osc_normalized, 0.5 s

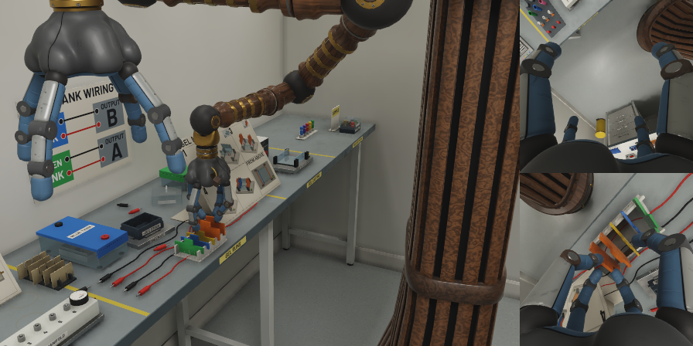R 535 -62 80, 0 0 -100, 98 -20 0, 28, tips 0 -21 179, 73 0 179, 0 27 181, -25 0 179. L 403 634 498, 0 0 -100, 0 -100 0, 195, tips 0 110 179, 110 0 179, 0 -110 179, -110 0 179. Base. Camera 29 1175 702, 26 -90 -35, -96 -27 -2

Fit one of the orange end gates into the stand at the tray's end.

[0.005, 0.000, 0.304, 0.000, 0.000, 0.000, 0.86, 0.000, 0.000, 0.000, 0.000, 0.000, 0.000, 0.000, 0.000, 0.000, 0.000, 0.000, 0.000, 0.000, 0.000, 0.000, 0.000, 0.000, 0.000, -1.00, 0.000, 0.000, 0.000, 0.000, 0.000, 0.000, 0.000, 0.000, 0.000, 0.000, 0.000, 0.000, 0.000, 0.000, 0.000]
